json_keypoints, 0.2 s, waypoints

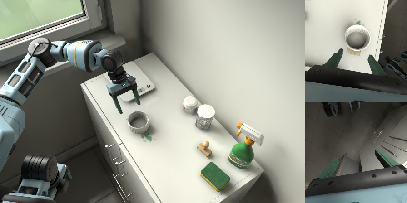R 426 70 96, 0 0 -100, 0 100 0, 110. L 542 484 73, 35 -35 -87, -70 -71 0, 76. Camera 789 -163 984, -14 60 -79, 98 22 0
{"right": {"points": [425.6, 69.7, 215.8, 425.8, 4.8, 95.7, 425.7, 134.8, 95.8]}, "left": {"points": [499.7, 526.5, 176.9, 507.8, 450.2, 72.9, 575.3, 518.5, 72.4]}}

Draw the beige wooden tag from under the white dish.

{"right": {"points": [425.5, 69.8, 215.7, 425.6, 4.9, 95.6, 425.5, 134.9, 95.8]}, "left": {"points": [500.6, 528.3, 175.4, 509.4, 451.8, 71.6, 577.0, 520.0, 71.5]}}
